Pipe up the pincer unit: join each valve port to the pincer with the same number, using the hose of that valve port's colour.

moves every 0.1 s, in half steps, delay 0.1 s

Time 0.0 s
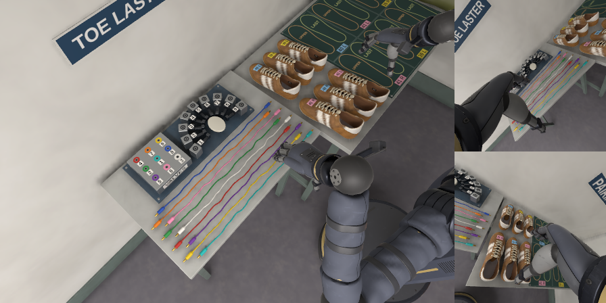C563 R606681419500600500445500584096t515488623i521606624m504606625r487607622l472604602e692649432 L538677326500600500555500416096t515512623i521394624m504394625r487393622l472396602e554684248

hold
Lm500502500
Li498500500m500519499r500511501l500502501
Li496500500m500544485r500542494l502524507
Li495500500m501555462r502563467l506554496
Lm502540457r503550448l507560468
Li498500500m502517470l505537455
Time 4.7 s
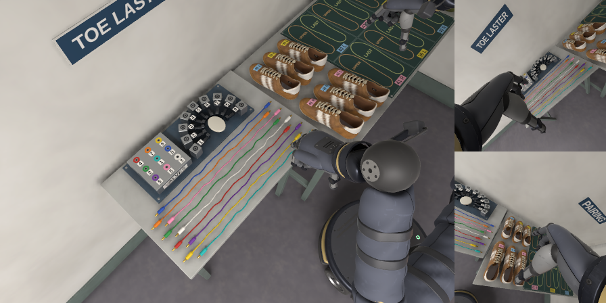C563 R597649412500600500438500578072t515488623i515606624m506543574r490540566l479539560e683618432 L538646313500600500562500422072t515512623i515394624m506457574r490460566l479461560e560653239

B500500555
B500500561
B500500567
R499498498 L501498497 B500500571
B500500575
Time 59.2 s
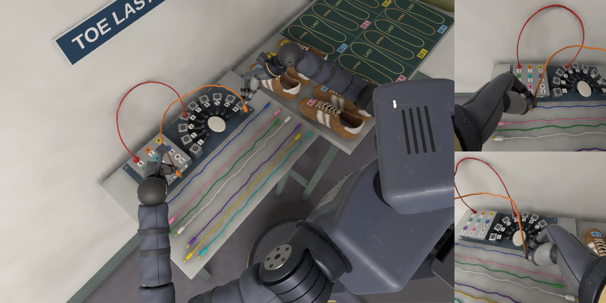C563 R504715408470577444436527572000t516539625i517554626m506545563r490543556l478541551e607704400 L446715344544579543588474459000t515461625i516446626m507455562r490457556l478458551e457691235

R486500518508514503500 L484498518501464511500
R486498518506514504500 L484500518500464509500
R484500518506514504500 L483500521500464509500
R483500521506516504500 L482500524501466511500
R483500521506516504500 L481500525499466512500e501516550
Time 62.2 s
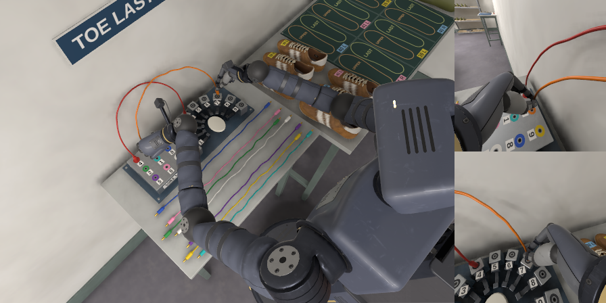C563 R479734439443580483476504597000t515538625i516553626m506545563r490543556l478541551e587707394 L414733377454578542571505570000t515461625i516445626m507455562r490457556l478458551e471702296

hold
hold
hold
hold
hold
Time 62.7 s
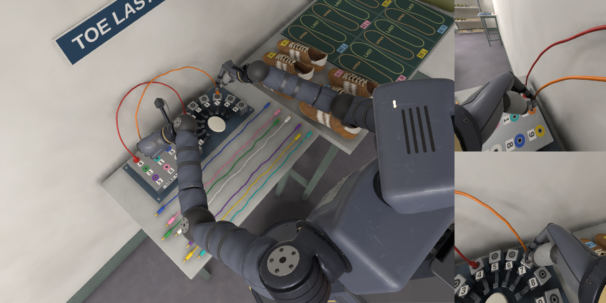C563 R479734439443580483476504597000t515538625i516553626m506545563r490543556l478541551e587707394 L414733377454578542571505570000t515461625i516445626m507455562r490457556l478458551e471702296

R496500497503500505500 L499498503
R496502495502500510500 L497498504503500501500
R496502497502500508500 L497498504
hold
R499500498 L500500500
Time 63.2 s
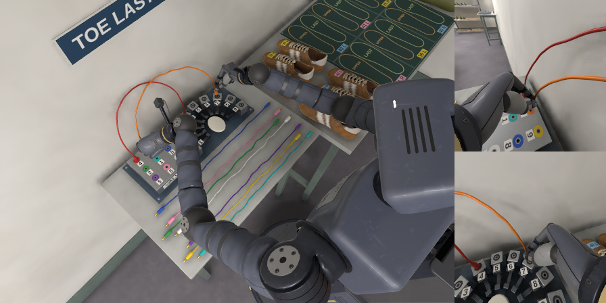C563 R478734439439578484476501597000t515538625i516553626m506545563r490543556l478541551e588709393 L414733377453578542571505570000t515461625i516445626m507455562r490457556l478458551e471702296

hold
hold
hold
hold
hold
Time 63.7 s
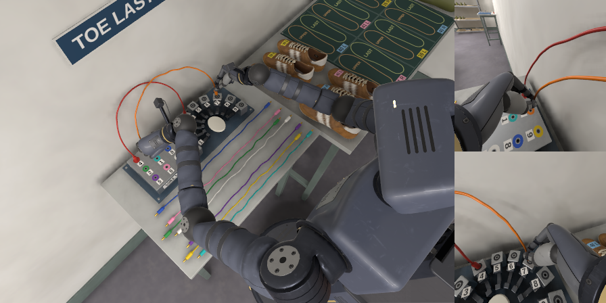C563 R478734439439578484476501597000t515538625i516553626m506545563r490543556l478541551e588709392 L414733377453577542571505570000t515461625i516445626m507455562r490457556l478458551e471702296

R499498498
hold
hold
hold
R501504502 L500502500
R501506502 L500504500
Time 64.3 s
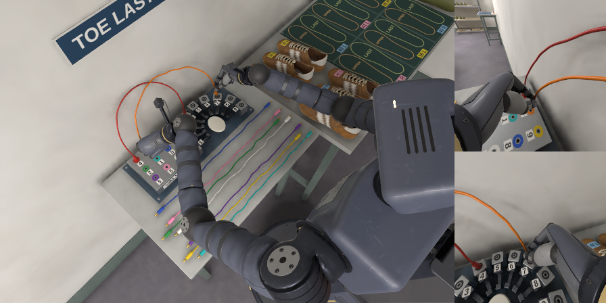C563 R478734439439578484476501597000t515538625i516553626m506545563r490543556l478541551e588709392 L414733377453577542571505570000t515461625i516445626m507455562r490457556l478458551e471702296

R503508501 L502508499
R502510499 L502510499
R506514499500500504500 L506512495504500503500
R509512500502500510500 L509512491506500504500
R509510500t501516495i503486495 L507508492
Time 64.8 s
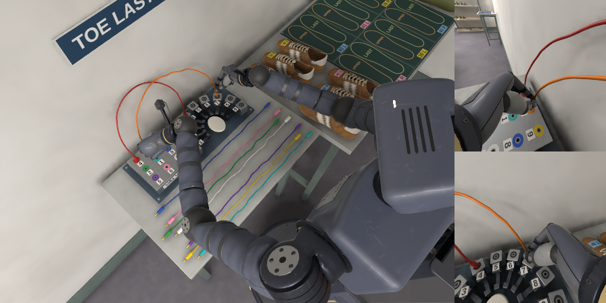C563 R478736439438577484476501597000t515538625i516553626m506545563r490543556l478541551e589710392 L414735377453577543571505570000t515461625i516445626m507455562r490457556l478458551e472703296

Rt501518494i503483494 L501506497501500502500t501485495i503517494
Rt501520493i503481493 Lt501483494i503520493
Rt501522492i503479492 Lt502481493i504522492
Rt501524491i503477490 Lt500478491i501523490
Rt502526490i504475489 L500502500t497483494i497517493
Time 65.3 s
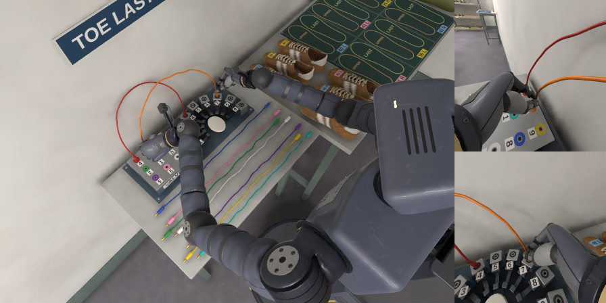C563 R479736439435575485476499597000t516539625i517553626m506545563r490543556l478541551e590711391 L415736376451575545571504570000t520462626i523447626m507455562r490457556l478458551e472704294

Lt500483494
Lt500481493i501521492
L498502501t497485494i497517493
Rt502525489 Lt496487495i496515494
Lt498484494i499517493
